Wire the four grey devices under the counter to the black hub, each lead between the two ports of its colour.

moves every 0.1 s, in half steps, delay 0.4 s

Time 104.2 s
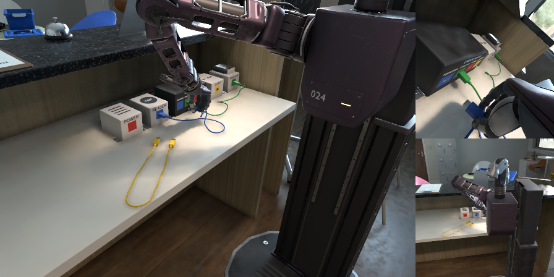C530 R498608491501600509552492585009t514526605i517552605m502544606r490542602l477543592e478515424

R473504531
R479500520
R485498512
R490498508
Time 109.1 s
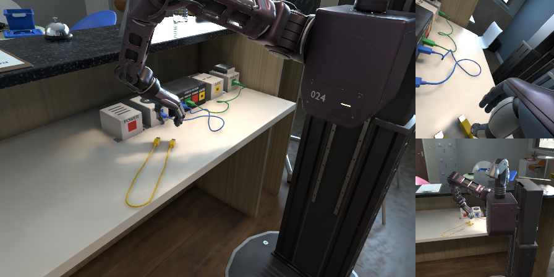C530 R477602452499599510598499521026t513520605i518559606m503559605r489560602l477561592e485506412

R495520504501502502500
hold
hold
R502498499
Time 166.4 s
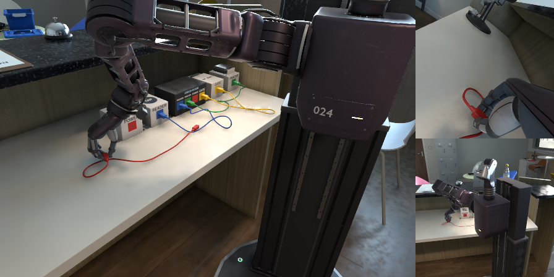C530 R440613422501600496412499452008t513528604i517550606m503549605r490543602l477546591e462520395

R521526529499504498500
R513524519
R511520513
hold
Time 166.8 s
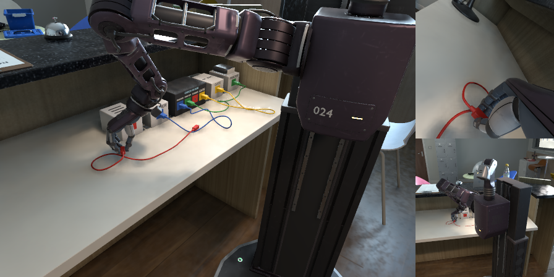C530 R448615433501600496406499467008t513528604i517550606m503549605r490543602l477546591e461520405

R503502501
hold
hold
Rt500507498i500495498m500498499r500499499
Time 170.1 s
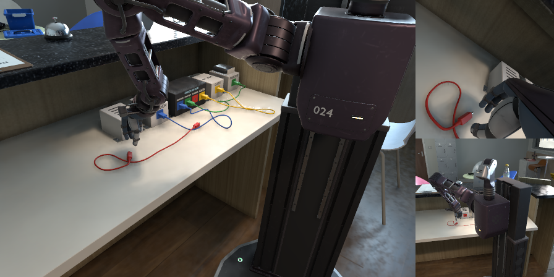C530 R454606433494600496443500582026t513520604i518559606m503559605r490559602l476561592e469505385

R502496495500564500500
R502498495500564500500e520550447
R502498495500564500500
R502498495501562502500
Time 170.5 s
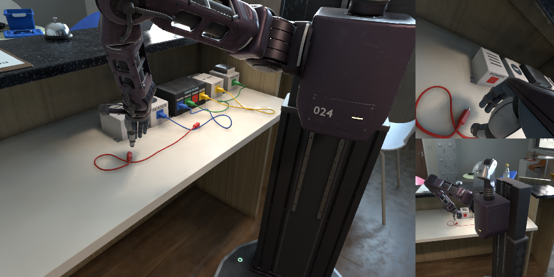C530 R455606431492600498482500598026t513520604i518559606m503559605r490559602l476561592e473507374

R501498496501562502500
R501500496500562500500
R501502497500564500500
R499502498500564500500
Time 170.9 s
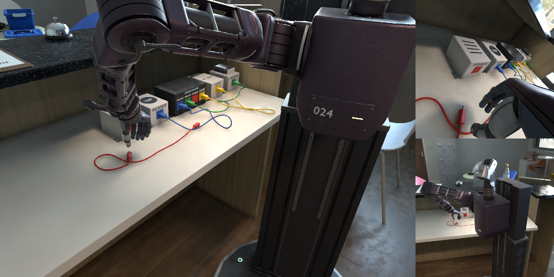C530 R455605430492600502526500596026t513520604i518559606m503559605r490559602l476561592e477516363

R499502498500562500500
R499502498500562500500
R497504499500558500500
R496508501500550500500
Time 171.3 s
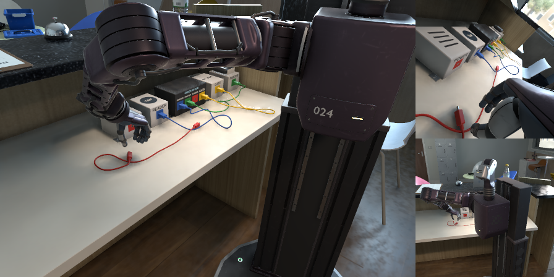C530 R454606429492600506565500576026t513520604i518559606m503559605r490559602l476561592e476524362

R495512504500540500500
R496514506500530500500e480508534
R497510503500518500500e485498529
Re494498513
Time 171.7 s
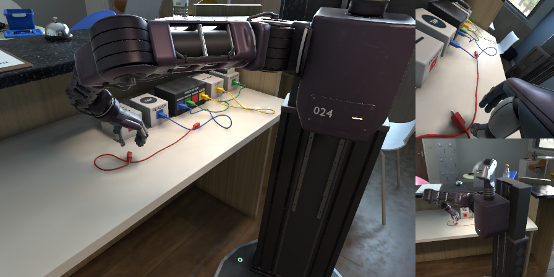C530 R454606429496599509590500543026t513520604i518559606m503559605r490559602l476561592e471528368

hold
hold
hold
R501508502498500507500t500501500i500498500m500499500r500498500l500498500
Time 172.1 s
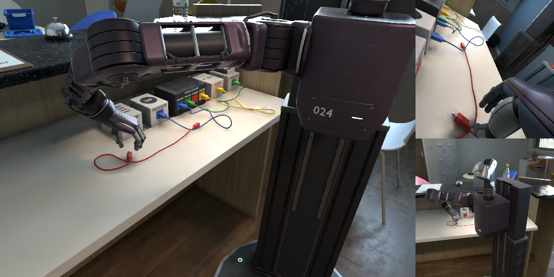C530 R453609430498599510598500522026t513520604i518559606m503559605r490559602l476561592e467530375

R501514504496500514500t500506499i500496499m500498499
R503518503496498518500t500501500i500498500m500499500r500498500
R503520503495498521500t500505499i500496499m500498499
R501522502495498521500t500499500i500501500m500501500
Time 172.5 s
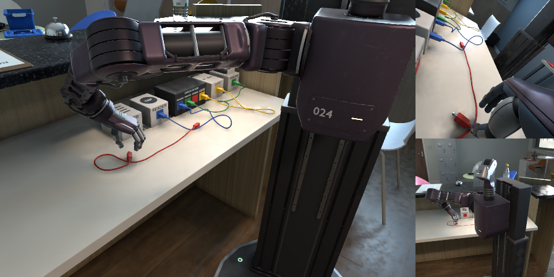C530 R453609430498599510598500521026t513520604i518559606m503559605r490559602l476561592e467530375

R501524504495500517500t500505499i500498499m500499500
R501526504498500511500t500498501i500501501
R503526501
R502522499i500501500
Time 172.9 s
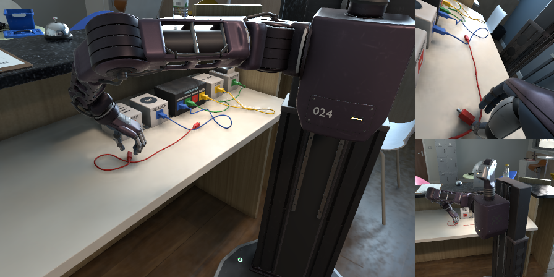C530 R452613430487599508597511522021t513523604i518556605m503558605r490557602l476559592e467528375

R502516499501500502500t500499500
hold
R503502501
hold
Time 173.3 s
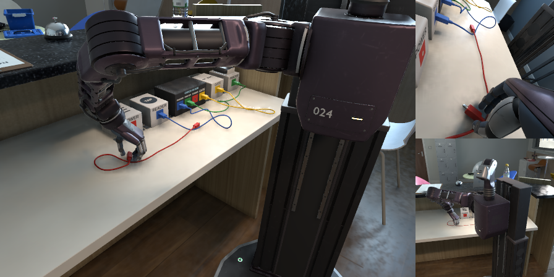C530 R452618431478597506596520522020t513523605i518556606m503557605r490557602l476559592e467529377

R500500500m500501501
hold
hold
hold
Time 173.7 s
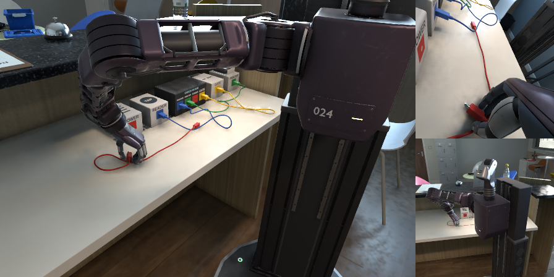C530 R452620431478597506595521522020t513523605i518556605m503556604r490557602l476559592e466530377

Rt500505500i500496500m500496501r500495500l501495500
hold
Rt500505500i500496500m500496500r500495500l500495500
Rt500505500i500496500m500495500r500495500l500495500
R502500499i500496500m500495500r500495500l500495500
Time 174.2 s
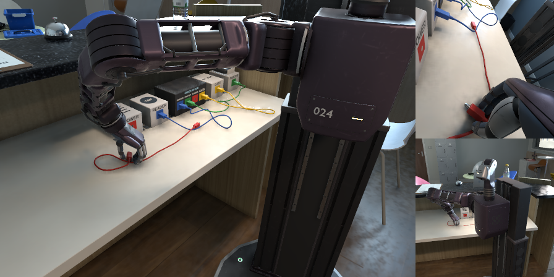C530 R452620431478597506595521522020t513523604i518556605m503556605r490557602l476559592e466530377

Rt500499500i500501500r500495500l500495500
Rt500505498i500499499m500500499l500496500
Rt501511497i500496499m500499499
Rt501515495i500494498m500498498
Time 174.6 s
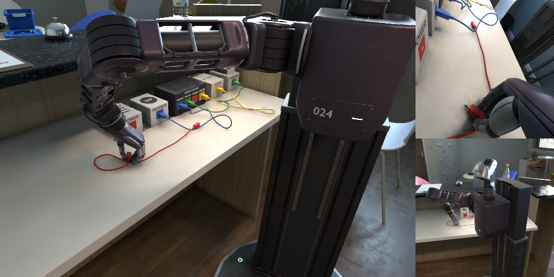C530 R452620431478597506595521522011t513528605i518552605m503550605r490551602l477553592e466530377

Rt501511496m500498499
Rt501511496r500499500
hold
hold
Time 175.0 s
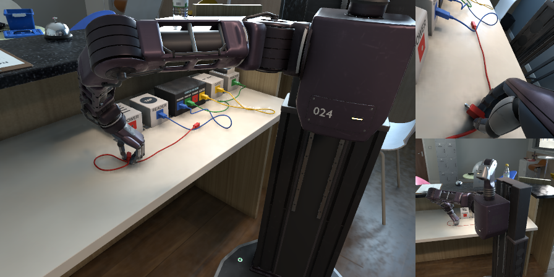C530 R452620431478597506595521522009t513528604i518551605m503549605r490546602l477547592e466530377

R502478499t501512496m500497499
R504456501499498498500i499493498
R509446507500490494500
R515452514502480487500
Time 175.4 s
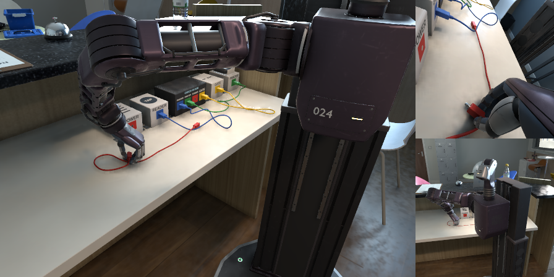C530 R452620431478597506595521522008t513530604i518551605m503549605r489546603l477547592e466530377

R517466519503474484500t501513496
R520478521504470482500
R521484523506470481500
R521488524506470481500
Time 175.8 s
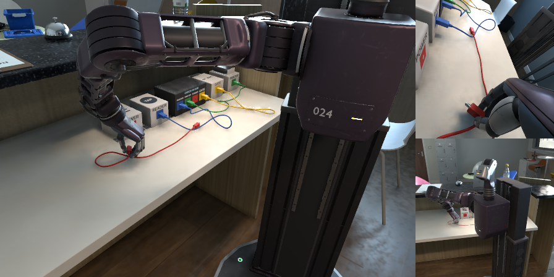C530 R452613431479598505595519524007t513530604i517551605m503549605r489546603l477547592e467526376

R521492523506470481500t501514495i500491498m501496499
R521494523509468482500l500499500
R521494523511468482500i500491497r500498499
R519496525511468483500t501515495i500490497m500495498
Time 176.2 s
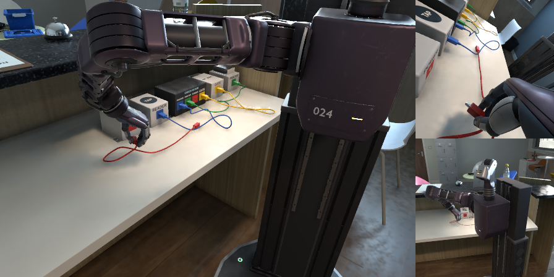C530 R456608435490599504590507543007t513530604i517552605m503549605r489546603l477547592e468525374

R514502529509470484500
R509508531510470486500
R504512530509476490500
R498512526507484495500
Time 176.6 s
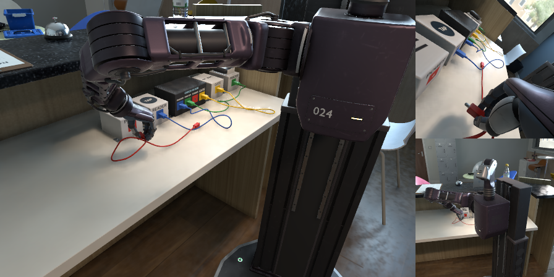C530 R461607440502600509579493561007t513530604i518551606m504549605r489546603l477546592e470528371

R499508515504492499500
hold
hold
hold
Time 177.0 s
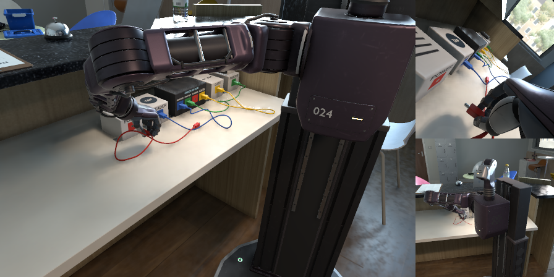C530 R463608446509598516564482574007t513530605i518551606m503548605r489546602l477546592e470533370

R488506519503500503500
R473512539506500504500
R466514548
R466508542503500503500
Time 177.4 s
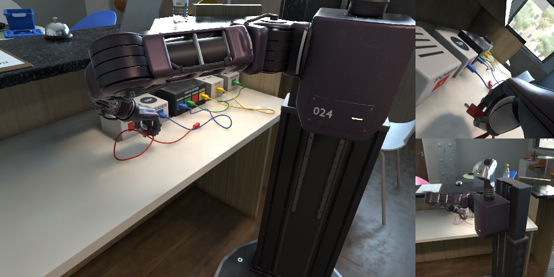C530 R462609448509598518561480576007t513530605i518551606m503548605r489546602l477546592e470535370

R472504529
R482500517
R487498511
R491498510
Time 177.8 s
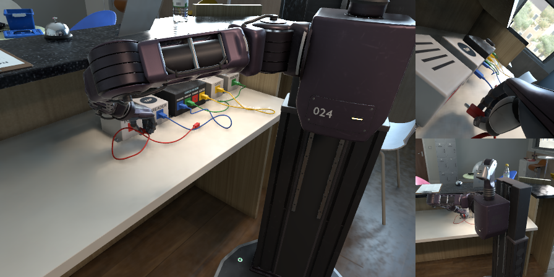C530 R457612455508598521562479576007t513530605i518551606m503548605r489546602l477546592e467538375

R494498506
hold
hold
R499500503
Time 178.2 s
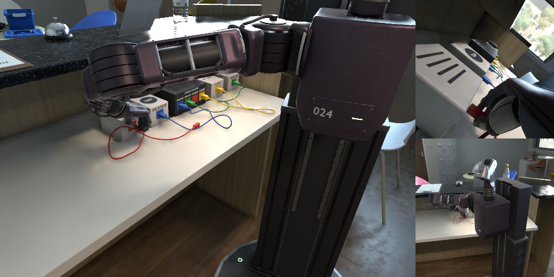C530 R453612459507597521562479575007t513530605i518551606m503548605r489546602l477546592e466540380

hold
R495500504
R490500508
R487498511
